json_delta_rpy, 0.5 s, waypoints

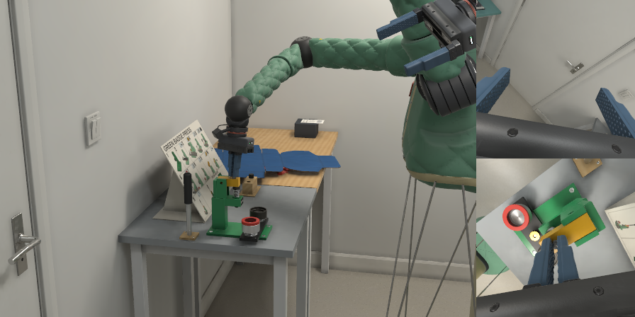R 701 -38 203, 6 14 -99, 93 -36 0, 7. L 219 763 703, 88 24 -40, 41 -82 41, 110. Base. Camera 235 1937 842, 21 -94 -28, -98 -22 -1

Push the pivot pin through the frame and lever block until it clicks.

{"right": {"position": {"x": -0.3, "y": -0.8, "z": 4.3}, "grip": 0.19}, "left": {"position": {"x": 0.1, "y": -0.5, "z": 0.3}, "rotation": {"roll": 0.1, "pitch": 0.0, "yaw": 0.0}}}
